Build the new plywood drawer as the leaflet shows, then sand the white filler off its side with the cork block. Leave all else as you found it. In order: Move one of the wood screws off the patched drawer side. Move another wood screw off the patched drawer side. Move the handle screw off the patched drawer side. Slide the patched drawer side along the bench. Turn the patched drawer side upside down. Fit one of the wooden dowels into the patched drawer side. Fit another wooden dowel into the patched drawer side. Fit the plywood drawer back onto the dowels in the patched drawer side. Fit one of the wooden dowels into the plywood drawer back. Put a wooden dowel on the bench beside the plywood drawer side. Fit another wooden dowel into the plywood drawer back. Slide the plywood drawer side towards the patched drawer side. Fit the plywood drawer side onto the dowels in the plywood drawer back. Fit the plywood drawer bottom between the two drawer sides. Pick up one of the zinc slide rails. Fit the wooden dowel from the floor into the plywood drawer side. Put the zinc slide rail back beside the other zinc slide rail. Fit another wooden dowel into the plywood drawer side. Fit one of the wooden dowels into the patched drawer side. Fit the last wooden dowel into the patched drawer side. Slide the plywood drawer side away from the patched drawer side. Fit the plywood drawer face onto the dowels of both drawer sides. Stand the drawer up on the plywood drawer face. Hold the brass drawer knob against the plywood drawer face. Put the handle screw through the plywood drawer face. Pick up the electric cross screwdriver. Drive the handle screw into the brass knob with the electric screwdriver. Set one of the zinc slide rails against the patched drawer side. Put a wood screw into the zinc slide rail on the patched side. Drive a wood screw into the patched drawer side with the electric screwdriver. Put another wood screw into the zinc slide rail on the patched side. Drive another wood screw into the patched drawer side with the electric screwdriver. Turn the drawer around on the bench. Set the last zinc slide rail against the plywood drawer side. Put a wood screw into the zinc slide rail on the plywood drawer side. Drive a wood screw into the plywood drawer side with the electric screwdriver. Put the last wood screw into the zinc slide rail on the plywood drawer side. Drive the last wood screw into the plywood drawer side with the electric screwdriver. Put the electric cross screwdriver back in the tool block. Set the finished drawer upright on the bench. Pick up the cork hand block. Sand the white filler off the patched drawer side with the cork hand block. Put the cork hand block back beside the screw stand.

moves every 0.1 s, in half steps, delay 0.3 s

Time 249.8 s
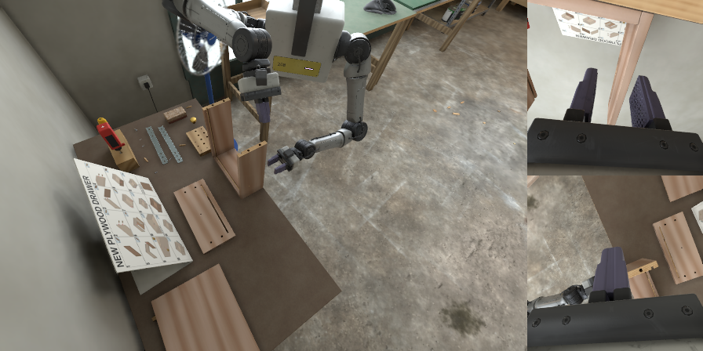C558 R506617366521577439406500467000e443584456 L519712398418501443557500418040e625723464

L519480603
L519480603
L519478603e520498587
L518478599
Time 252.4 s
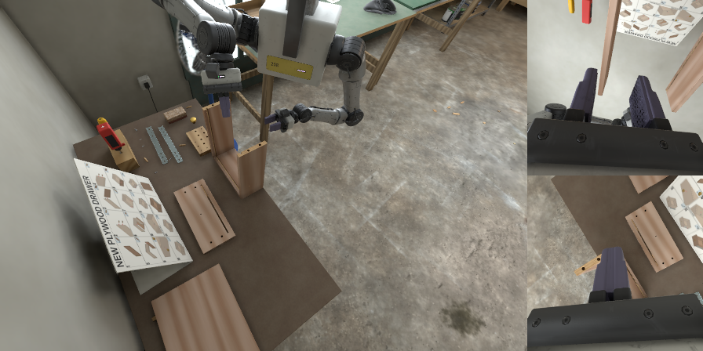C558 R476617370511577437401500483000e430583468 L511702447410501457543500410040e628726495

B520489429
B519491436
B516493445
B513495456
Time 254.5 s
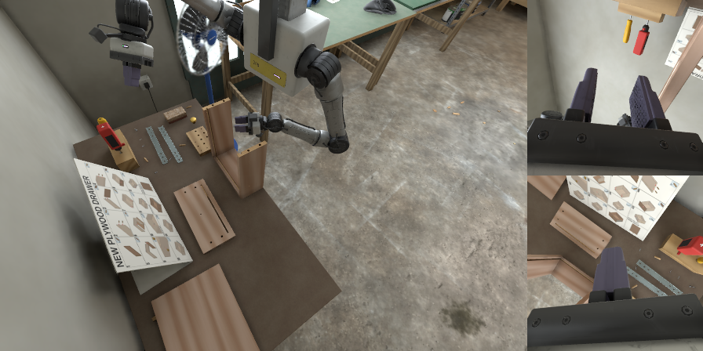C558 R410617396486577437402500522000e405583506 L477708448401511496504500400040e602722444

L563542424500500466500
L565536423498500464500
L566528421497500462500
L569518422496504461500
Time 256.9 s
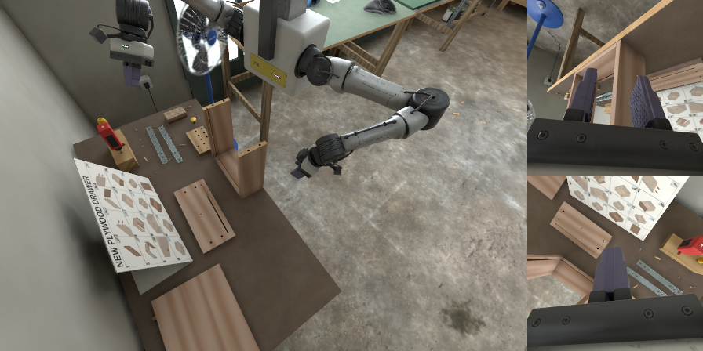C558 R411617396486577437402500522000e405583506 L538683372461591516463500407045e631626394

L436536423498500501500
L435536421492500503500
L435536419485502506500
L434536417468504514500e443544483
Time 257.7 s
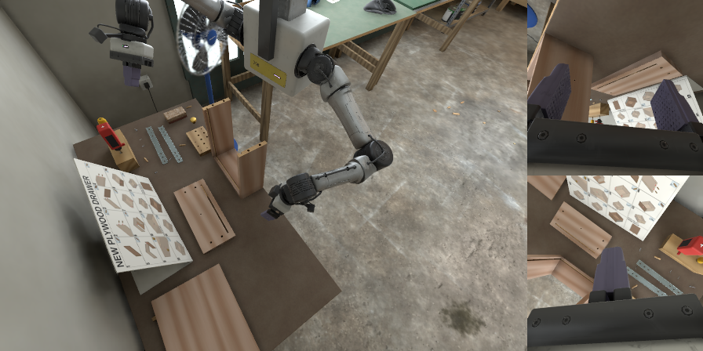C558 R410616396485577438402500522000e405583506 L514697341456589507461488409094e604669379

L432528414435510530500
L433526415435510530500
L436524420438512531500
L450518435451510524500
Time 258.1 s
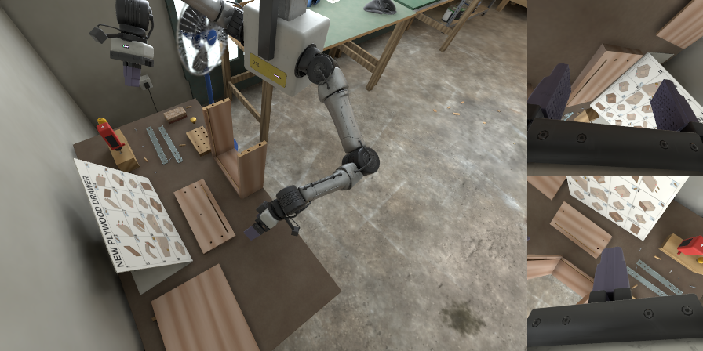C558 R411617396486577438402500522000e405583506 L500704322438575476462444427094e596678379

L464512452461506518500e459514498
L470508460467504516500e462508496
L473510460469504515500
L472510461471504514500
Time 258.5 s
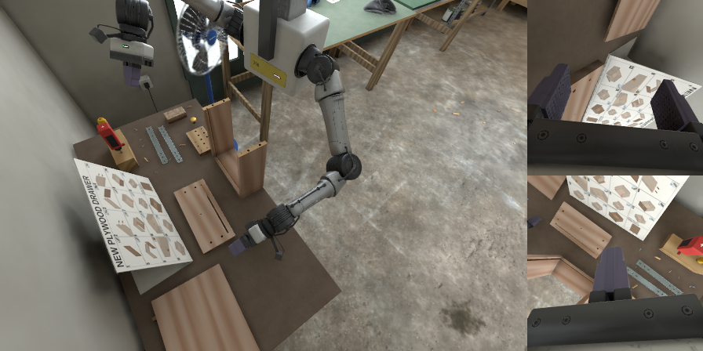C558 R410617396486577438402500522000e405583506 L486709306423546456472413459094e584687380

L470508462472502513500
L477510472477502509500
hold
hold
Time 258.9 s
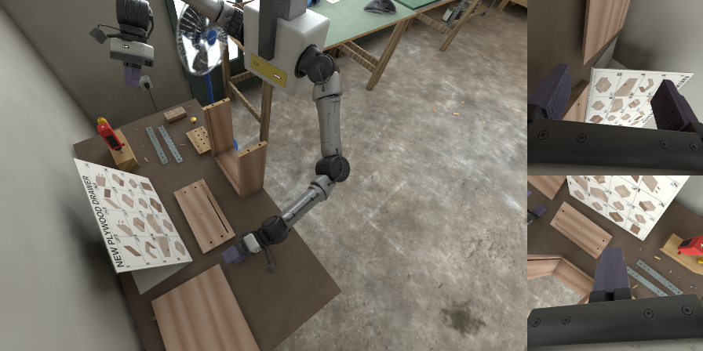C558 R411617396486577438402500522000e405584506 L480711298417526451481404481094e573692381

L503500498
L500500500498500501500
hold
hold
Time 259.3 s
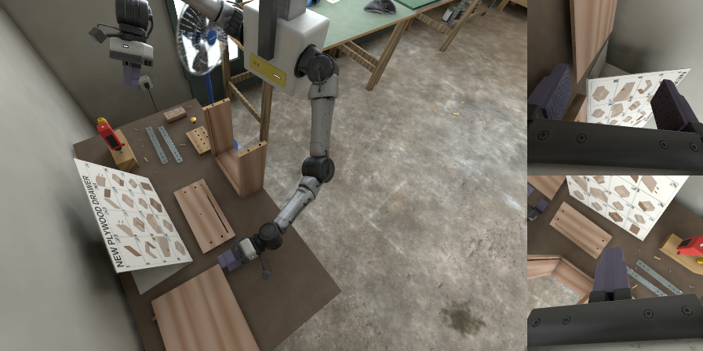C558 R410616396486577438402500522000e405583506 L477712294415518450485402491094e563696384

hold
hold
hold
hold
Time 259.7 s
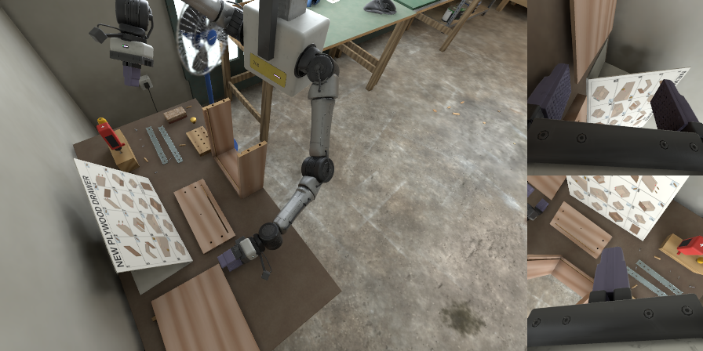C558 R410617396486577438402500522000e405584506 L477713294415517450485401491094e563697384

L500498497
hold
hold
hold
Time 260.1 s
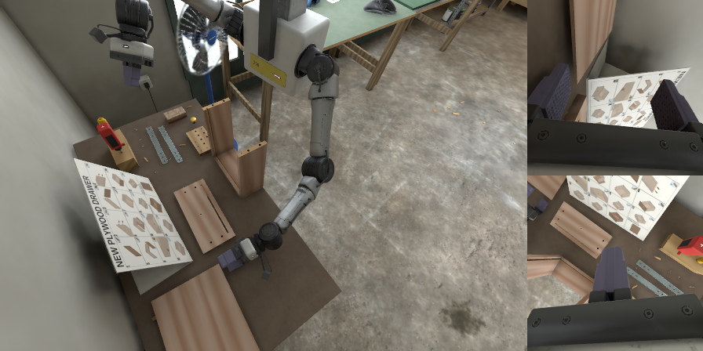C558 R410617396486577437402500522000e405584506 L477712294415517450485401491094e563697384

L492508496
L485512489
L477512485502498499500
L474510485
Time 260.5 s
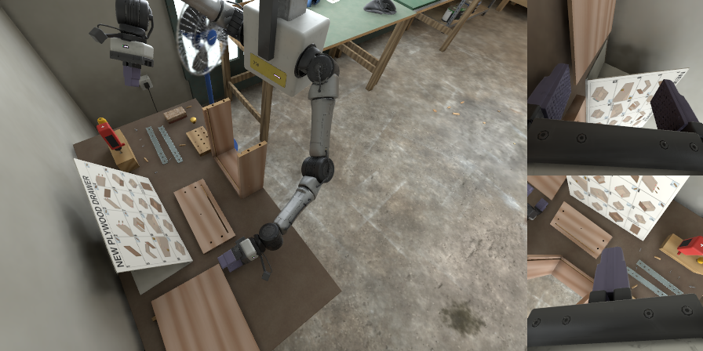C558 R411617396486577437402500522000e405584506 L477712294415517450485401491094e563697384

L478506487
L482504489
L480504490
L480502490500500500460
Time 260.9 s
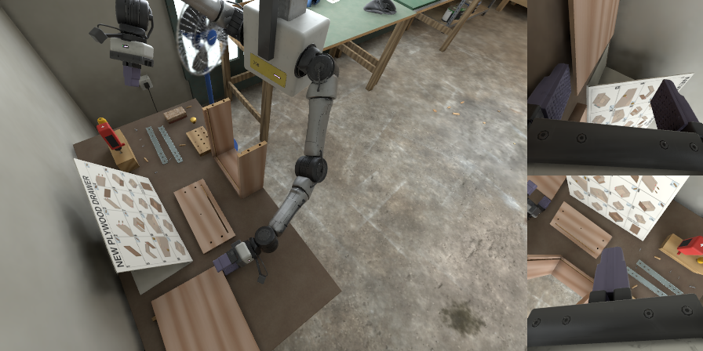C558 R410616396486577437402500522000e405583506 L473715291416518450485402491094e555695383

L484502495498500501460
L489502498498500501460
L493502500500500503460
L499496498500500503460
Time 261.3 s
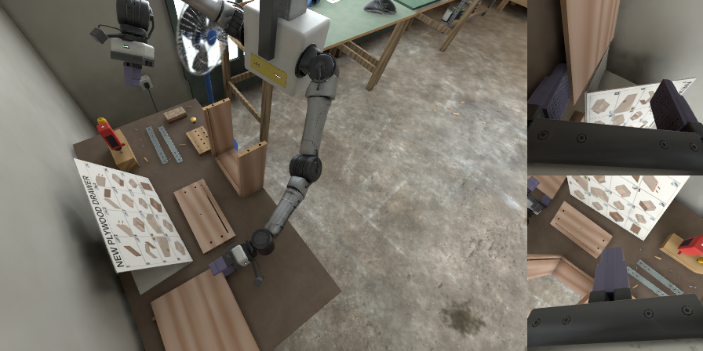C558 R411617396486577438402500522000e405583506 L470715289416519449484402490093e549693382

L502498499498500501460
L502498499500500500460
L500498500500500500460
L500498500500500500460
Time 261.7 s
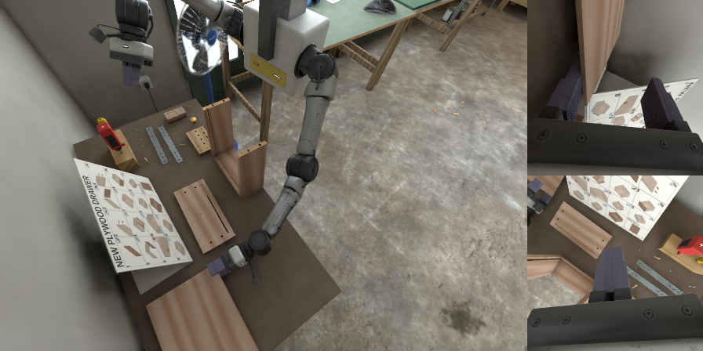C558 R410617396486577438402500522000e405584506 L468715289416518449485402490064e547692382

L500500500500500500463
hold
hold
hold
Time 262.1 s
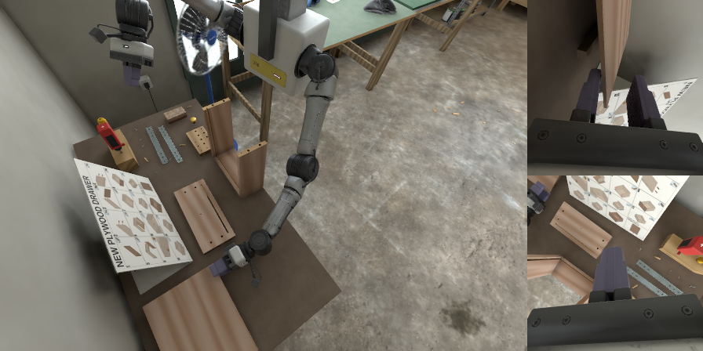C558 R410617396486577437402500522000e405584506 L469715289416518449485402491033e547692382

hold
hold
hold
R500498500 L500496500
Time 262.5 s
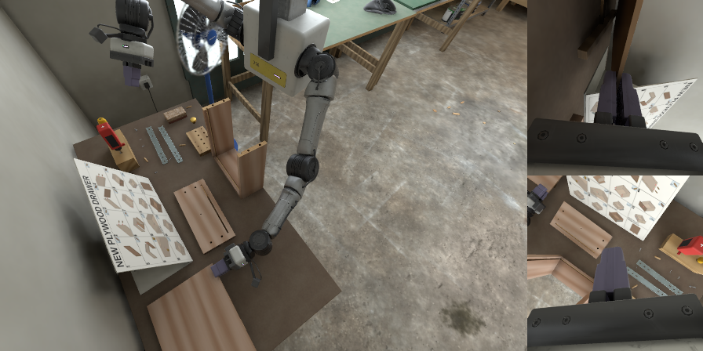C558 R411617396486577437402500522000e405584506 L469715289416518449485402490004e547692382

R500490500e500490500 L500490500e498490501
R500480500e500478500 L500480500e497478500
R499470498e500468500 L499466498e497468500
R499462498e500462500 L500456497e500464500
R500452500e500458500 L499448498e504460499
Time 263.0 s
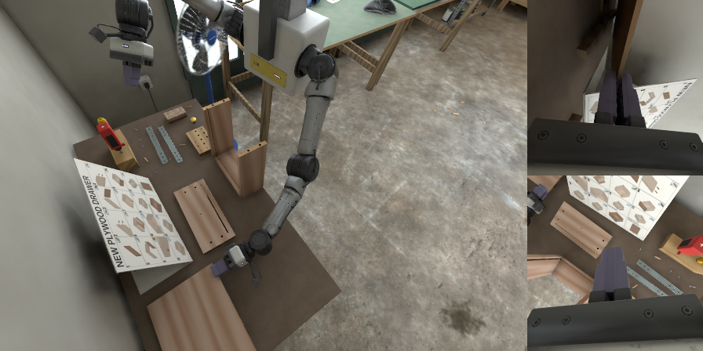C558 R411616396486577438402500522000e405583506 L469715289416518449485402490004e547692382

R500446500e503456500 L500444500496500501500e509460498
R500452500e502458499 L500448500e506462501
R502458499e500460500 L502456499496500501500e501464502
R500462500e500462500 L500462500e498464504
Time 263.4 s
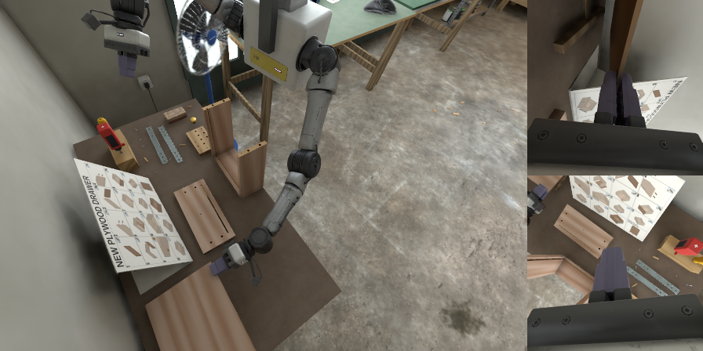C558 R411607396486577437402500522000e405575506 L469706288416519450485402489004e547684382

R500460500e500460500 L500458500e500464503
R500462500e500460500 L500458500e500462503
R499458498e500458500 L500456500496500501500e501462502
R499460498e500460500 L500458500e500462503
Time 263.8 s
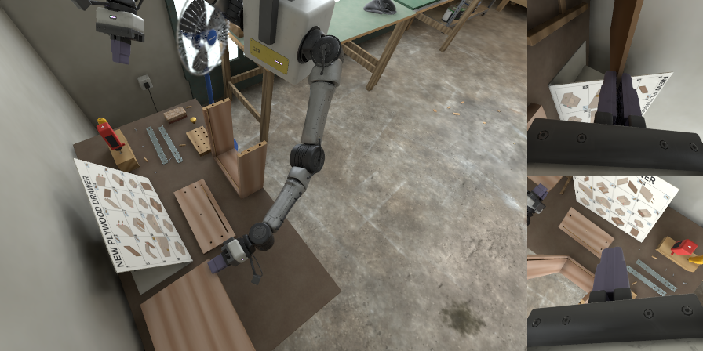C558 R411598396486577438402500522000e405566506 L469697288416518449485402490004e548675382

R500458500e500460500 L500456500e500462503
R500462500e500460500 L500458500e500462503
R500460500e500460500 L500456500e501462502
R500460500e500460500 L500458500e500462503
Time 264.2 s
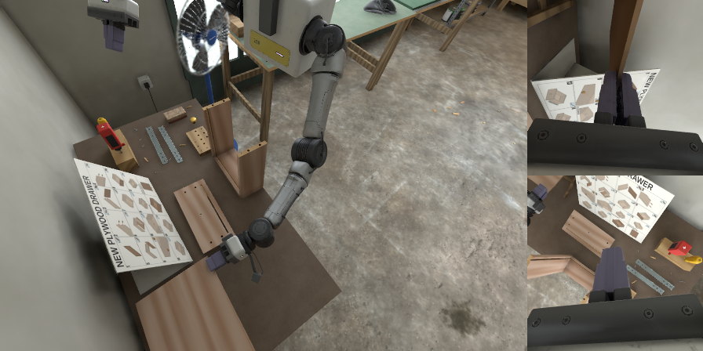C558 R410589396486577437402500522000e405557506 L469688288416518449485402491004e548666382

R500460500e500460500 L500458500e500462503
R500460500e500460500 L498458501e500462503
R500460500e500460500 L500460500e500462503
R499460498e500460500 L500458500e500462503
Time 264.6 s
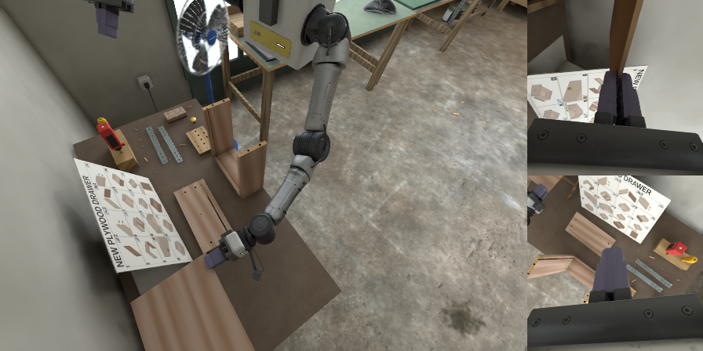C558 R411580396486577438402500522000e405549506 L469679288416518449485402491004e548658382

R499460498e500460500 L500456500e500462503
R502460499e500460500 L500458500e500462503
R502460499e500460500 L500460500e498462504
R500466500e500460500 L500464500e495462504
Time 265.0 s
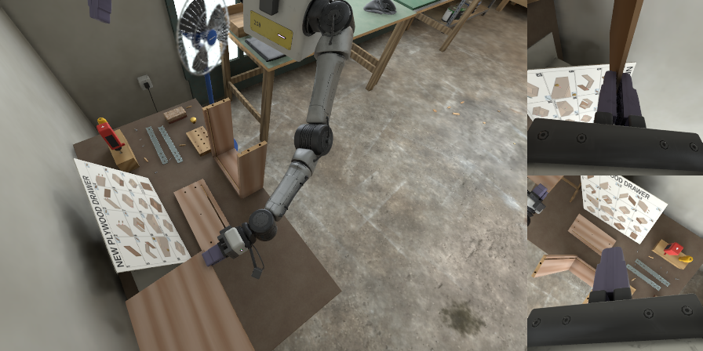C558 R411573396486577438402500522000e405540506 L469672288416518449485402491004e548649382

R500474500e498464501 L500472500e492466503
R500484500e498478501 L500482500e495480504
Le497496502
hold
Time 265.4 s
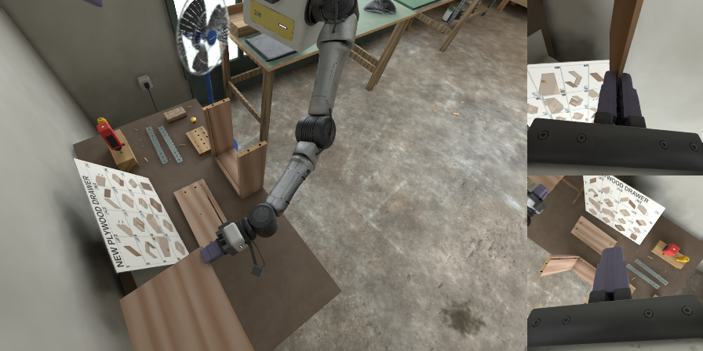C558 R411564396486577438402500522000e405531506 L469662288416518449485402491004e547640382

hold
hold
hold
B498500503
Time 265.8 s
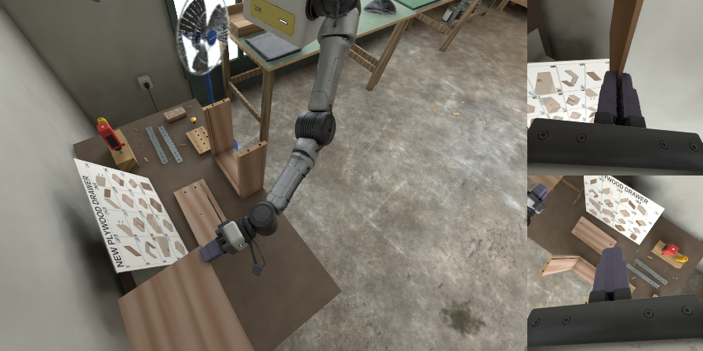C558 R411562396486577438402500522000e405529506 L469661289416518449485402491004e546637382

B492502514
B482505532
B472507549
R506504501 B465510560
B464512563
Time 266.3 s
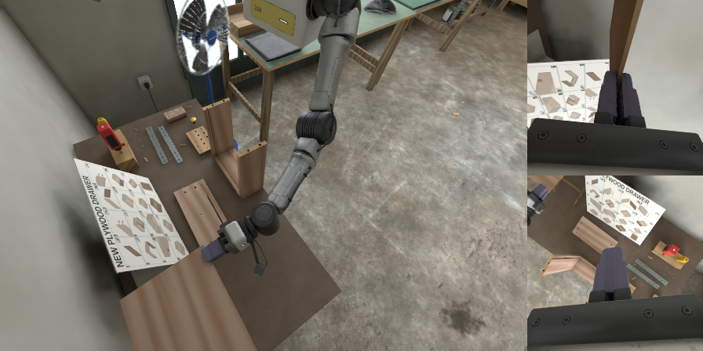C558 R411562396486577437402500521000e406529505 L470660288416518449485402491004e549637383

B466513561
B472512552
B481510537
L494496499497500502500 B491505519
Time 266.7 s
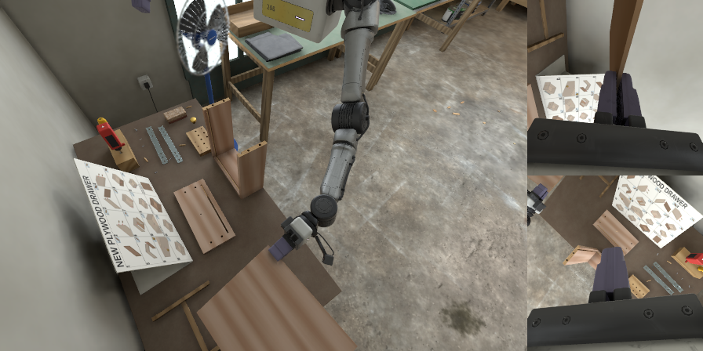C558 R445562386497577436400500504000e419529493 L521661291426518435486402488004e581637397

hold
hold
hold
hold
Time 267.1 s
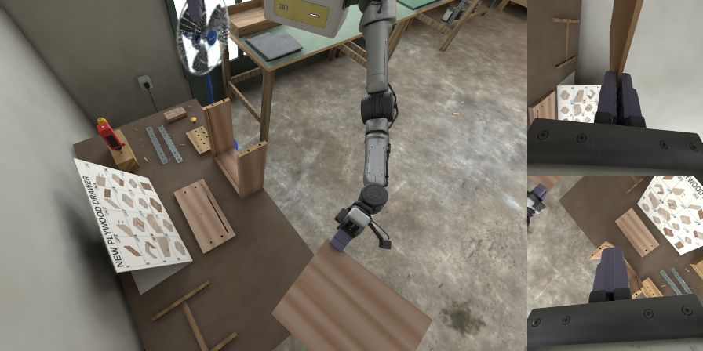C558 R469562382505577436400500493000e431529485 L557661296434518427488402487004e602638408

hold
hold
hold
R508504501506510491540 L508496504509498513500
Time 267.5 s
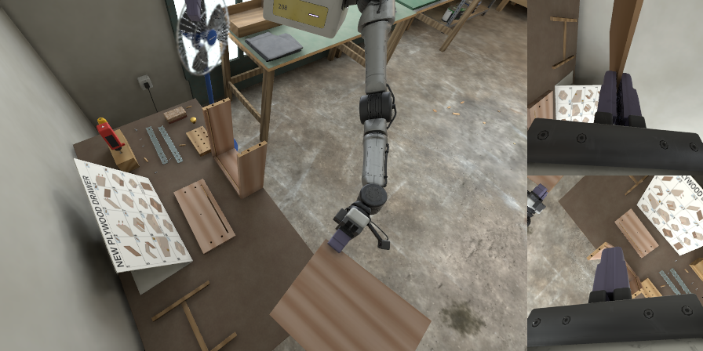C558 R468562381504577436400500493000e430529485 L555660295434517427489402487004e601638408

R519510506511522482540 L513492511523498528500
R532516509520536473540 L517486517536498543500
R540518510526544464540 L514476522548500552500
R543520511528550460537 L505466526556502556500
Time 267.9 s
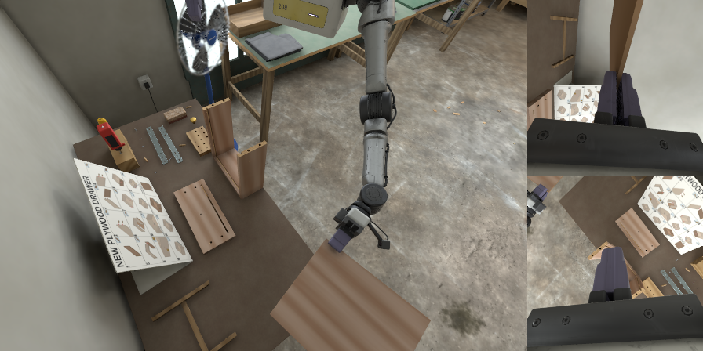C558 R468562382505577436400500493000e431529485 L555660296434517427490402486004e602638408

R543520511528550460500 L497456527559504556500e550486501
R543520511529550461500 L494450529561506552500e550478498
R543518511528550460500 L495444531564508547500e548474494
R545518511528550460500 L496440535568508542500
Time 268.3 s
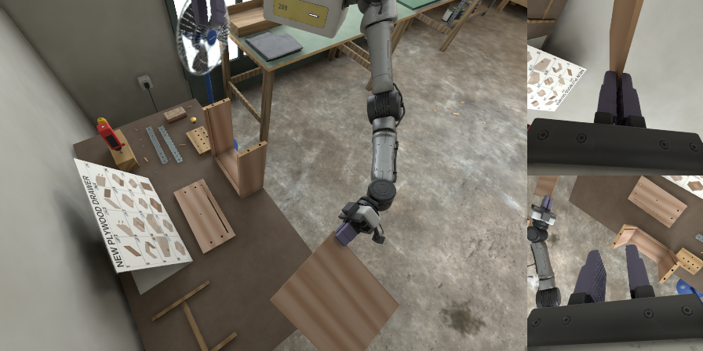C558 R476566384507586449407525528031e436527481 L558656300428518433526418450004e611639410

R545520511528548460500 L500436537570508538500
R544518510528548460500 L508432538574508533500
R544518510528550460500 L514432539576506526500
R544516510528550460500e508502491 L522436543579504519500
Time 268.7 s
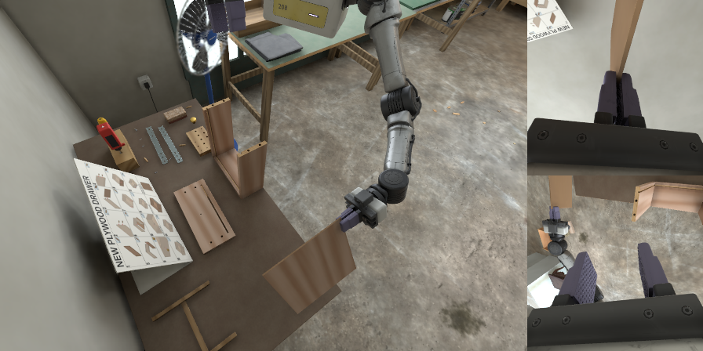C558 R485570386517591463435539565050e440527476 L556645307418521447545465418004e622633409

R546516508528550460500 L527440547579500514500
R546514508528548460500 L534446550580496508500e552440499
R546516508528548460500 L537450550582492504500
R544516510528550460500 L539456550582486500500
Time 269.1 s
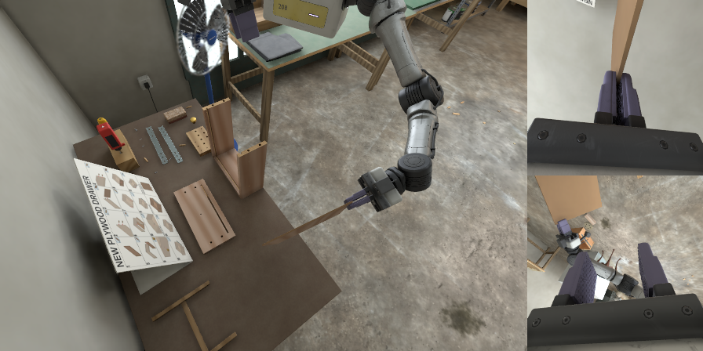C558 R495574389533590473476536590050e442529474 L559632317411531465543525413004e632622408

R543516508528548460500 L538464552581482495500
R535512507522538466500 L536472553580480494500
R524508502515528477500 L532478554578476492500
R513504501509516488500 L527484554579474489500
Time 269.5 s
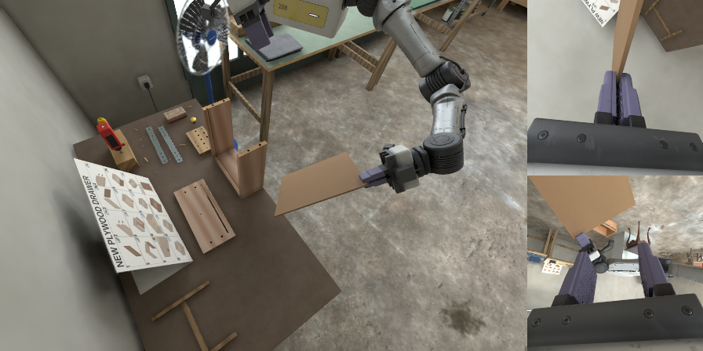C558 R505577391549583475520517597050e442530473 L567622328412545484546571446004e643610408

L522492553579472486500e524468509
L516496553578470485500
L511500552575468484500
L505504554576466482500
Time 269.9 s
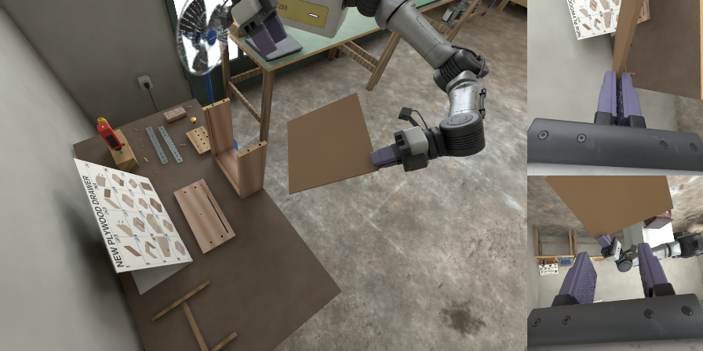C558 R511580391558577473542500591050e441530473 L574618340417556499556583502004e650603411

L499506553575466480500
L492506550573466478500
L489504545571466478500
L487502537557472480500
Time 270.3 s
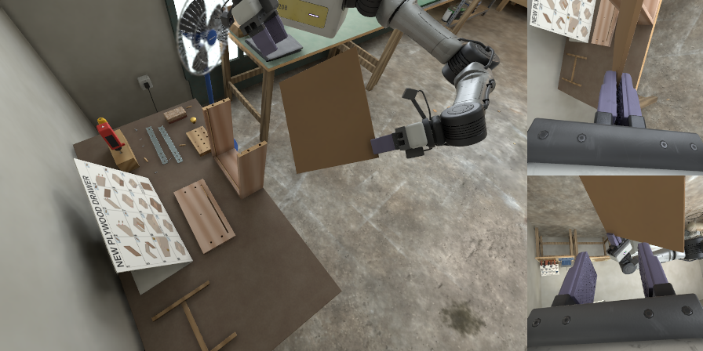C558 R511580391558577473542499591050e441530473 L576618351424563514558558557004e654598413

L489500525541482485500
L493498515524492492500e492496493
Le498494497
L500498500502498503500
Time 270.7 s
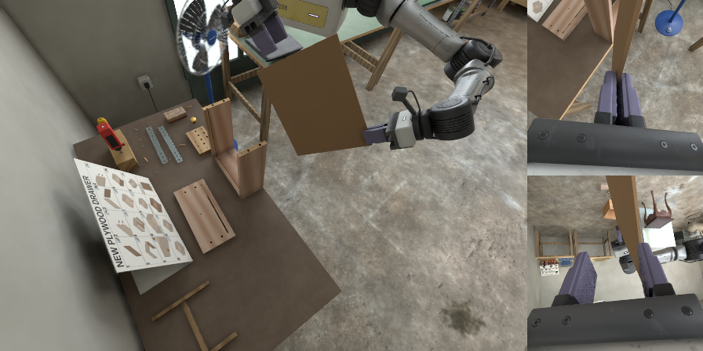C558 R511580391558577473542499591050e441530473 L574620361429565527545512588004e655597414

L500500500504498505500
L500498500
hold
hold
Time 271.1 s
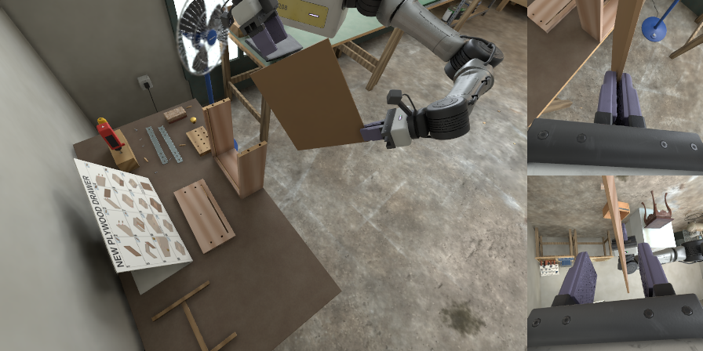C558 R511580391558577473542499591050e441530473 L573620363431565531542501591004e654596413

hold
L499498498502500503500
L497498500
L497498500
hold
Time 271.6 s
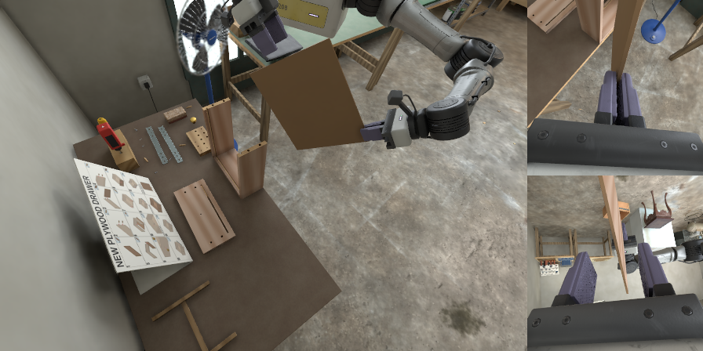C558 R511580391558577473542500591050e441530473 L573620363431564532542500591004e654596413

hold
R509508496498500501500
R518518491500500503500
R526528488
R527534485500500503500
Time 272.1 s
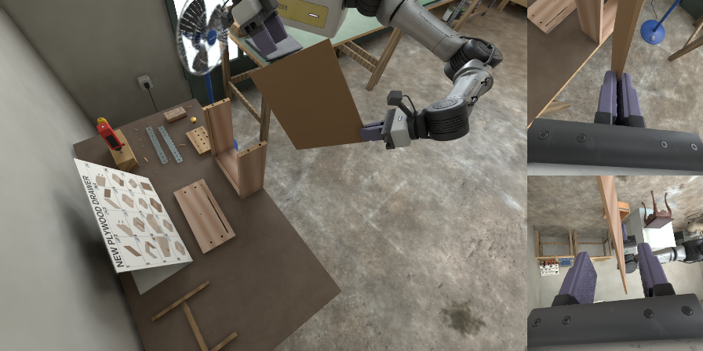C558 R511580391558577473542500591050e441530473 L573620363430564532542500591004e654596413

R527538485
R527536485
R526536488
R525532489
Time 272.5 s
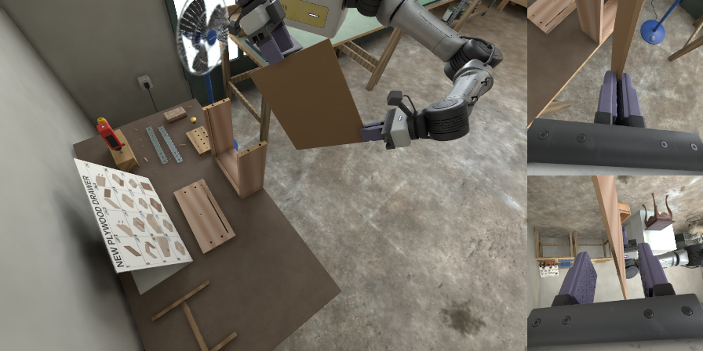C558 R516585389557578473542501591050e446532469 L573620363430564532542500591004e654596413

R515520494
R505506496
hold
R500500500500500500460
